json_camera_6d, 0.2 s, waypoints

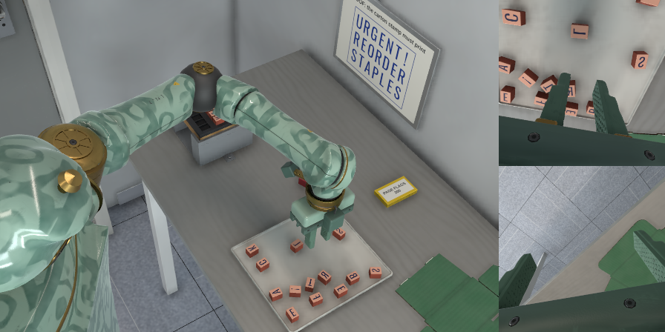R 102 426 697, -1 66 75, 2 -75 66, 110. L 133 139 1185, -1 67 74, 86 -38 35, 27. Base. Camera 1066, 0 -66 -75
{"right": {"position": [0.102, 0.426, 0.697], "rotation": [-1.000, -0.018, 0.009, 0.020, -0.747, 0.665], "gripper": 0.110}, "left": {"position": [0.133, 0.139, 1.185], "rotation": [-0.516, -0.639, 0.570, 0.856, -0.380, 0.349], "gripper": 0.027}, "base": [0.000, 0.000, 0.000]}

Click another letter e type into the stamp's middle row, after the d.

{"right": {"position": [0.102, 0.426, 0.697], "rotation": [-1.000, -0.018, 0.009, 0.020, -0.748, 0.664], "gripper": 0.110}, "left": {"position": [0.164, 0.183, 1.162], "rotation": [-0.516, -0.635, 0.574, 0.856, -0.383, 0.346], "gripper": 0.027}, "base": [0.000, 0.000, 0.000]}
